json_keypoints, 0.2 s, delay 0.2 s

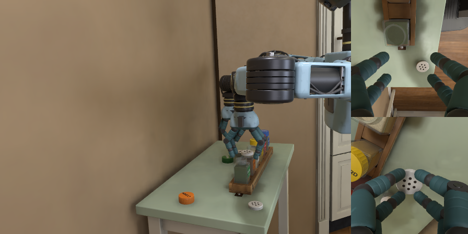R 453 -137 120, 1 0 -100, 91 41 1, 11, tips 20 -13 129, 19 15 129, -19 14 129, -19 -14 129. L 367 131 141, 0 0 -100, -99 11 0, 56, tips 19 36 130, 19 -36 131, -19 -36 131, -19 36 131. Base. Camera 242 1046 420, 35 -92 -17, -94 -34 -7
{"right": {"points": [451.4, -137.0, 239.5, 438.6, -143.5, 119.3, 467.2, -130.8, 119.7], "thumb": [20.3, -12.9, 129.2], "index": [18.6, 14.6, 129.3], "middle": [-18.6, 13.9, 129.3], "ring": [-18.6, -14.2, 129.3]}, "left": {"points": [366.1, 131.4, 260.5, 328.8, 135.1, 140.4, 404.6, 127.1, 140.7], "thumb": [18.5, 36.4, 130.5], "index": [18.6, -36.0, 131.0], "middle": [-18.6, -36.3, 130.7], "ring": [-18.6, 36.1, 130.8]}, "base": [0.0, 0.0, 0.000]}

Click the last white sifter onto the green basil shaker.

{"right": {"points": [374.1, -71.8, 263.8, 365.1, -75.7, 143.8, 383.3, -67.6, 143.8], "thumb": [18.7, -2.9, 125.0], "index": [18.6, -3.7, 121.1], "middle": [-18.6, -3.2, 121.4], "ring": [-18.6, 4.4, 120.4]}, "left": {"points": [334.5, 204.4, 198.6, 296.5, 208.7, 78.6, 372.4, 200.7, 78.5], "thumb": [18.5, 36.9, 130.5], "index": [18.6, -35.8, 131.0], "middle": [-18.6, -36.1, 130.8], "ring": [-18.6, 36.4, 130.8]}, "base": [0.0, 0.1, 0.000]}
